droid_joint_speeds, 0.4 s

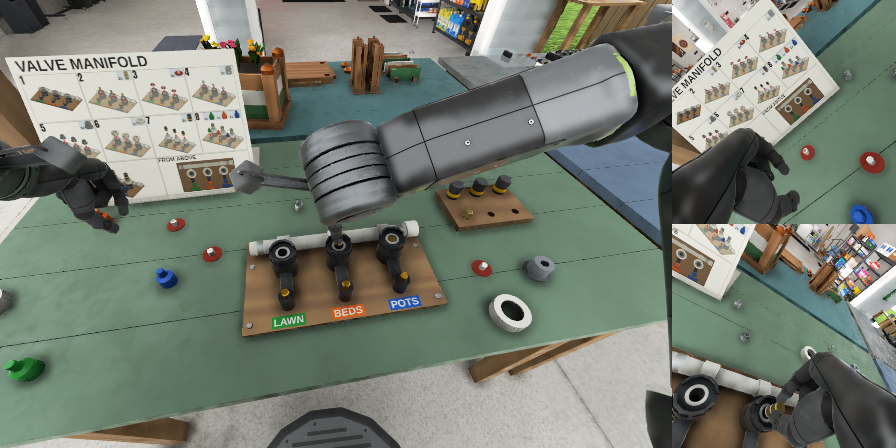R joints 125 23 -103 124 -105 88 -67, 422 -43 104, 0 0 -100, 98 -20 0, 3, tips 15 33 124, 16 57 125, 7 45 63, -10 42 56, -22 42 51. L joints 104 75 -79 122 73 -78 48, 463 314 123, 0 0 -100, -100 0 0, 11, tips 15 -28 124, 15 -65 125, 6 -44 75, -10 -40 66, -21 -39 60. Torso joints 208. Base. Head -6 41. Camera 140 -6 440, 66 -8 -75, -10 -100 1

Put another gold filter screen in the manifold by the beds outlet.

[-0.01, -0.01, -0.02, -0.01, -0.02, 0.00, 0.00, 1.00, 0.000, 0.000, 0.000, 0.000, 0.000, 0.000, 0.000, 0.000, 0.000, 0.000, 0.000, 0.000, 0.000, 0.000, 0.000, 0.00, 0.00, 0.00, 0.00, 0.00, 0.00, 0.00, 0.88, 0.000, 0.000, 0.000, 0.000, 0.000, 0.000, 0.000, 0.000, 0.000, 0.000, 0.000, 0.000, 0.000, 0.000, 0.000, 0.000, 0.000, 0.000, 0.000, 0.00, 0.00]
